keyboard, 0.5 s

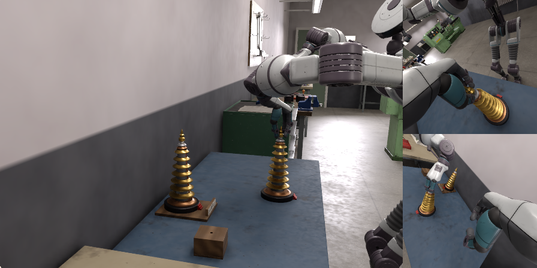R 460 132 1846, -3 100 -1, -95 -3 -31, 13, tips 24 35 133, 26 81 136, 9 54 93. L 331 322 1527, 2 100 3, -81 4 -59, 13, tips 21 -42 152, 34 -78 154, 9 -73 154. Base. Camera 603, 0 21 98, 100 -1 0

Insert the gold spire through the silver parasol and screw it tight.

L> a1 w3 i1 e57 x13
